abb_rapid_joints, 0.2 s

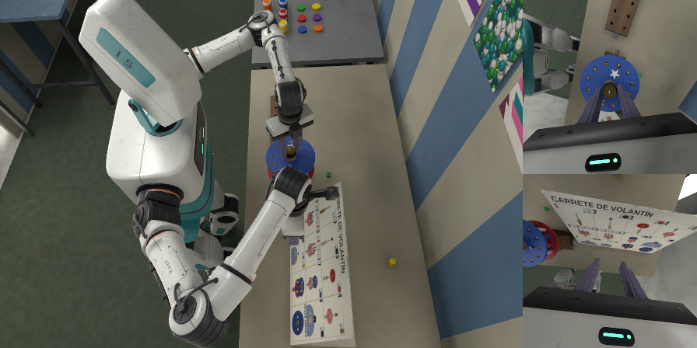R joints 134 55 -112 114 -62 94 60, 379 -249 315, 0 0 -100, -8 -100 0, 48. L joints 101 22 -86 105 102 -96 -163, 392 46 246, 0 0 -100, 92 40 0, 37. Torso joints 370. Base. Camera 358 -588 1226, -5 49 -87, 100 -4 -8
T_ROB_R: MoveAbsJ [133.6,55.0,-111.7,114.2,-62.4,94.2,60.0], vmax, fine, tool0;
T_ROB_R: g_MoveTo 48.2;
T_ROB_L: MoveAbsJ [100.7,22.3,-85.5,104.6,102.0,-95.7,-163.2], vmax, fine, tool0;
T_ROB_L: g_MoveTo 37.0;
Set_torso [370.3];
Set_base [0.0,0.0,0.0];

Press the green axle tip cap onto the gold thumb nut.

T_ROB_L: MoveAbsJ [101.6,22.2,-84.6,104.0,103.1,-96.8,-163.2], vmax, fine, tool0;
T_ROB_L: g_MoveTo 42.0;
Set_base [0.0,0.1,0.0];
